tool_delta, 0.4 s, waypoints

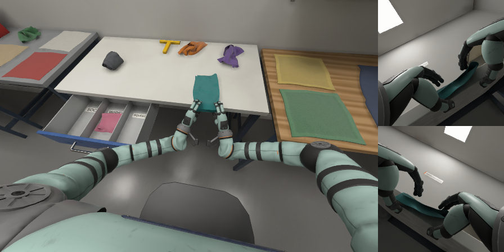R 112 493 376, -22 24 95, 4 -97 26, 48, tips 13 9 104, 17 70 105, 4 71 105. L 34 494 388, 52 24 82, -5 97 -26, 47, tips 13 -11 104, 18 -71 106, 4 -70 105. Base. Head 10 50. Camera 1306, -3 87 50, 100 3 0

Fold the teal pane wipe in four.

R501501499500500500490t500505500i500495500m500496500 L500499499500500500496t500499500i500502500m500504500 B500500500
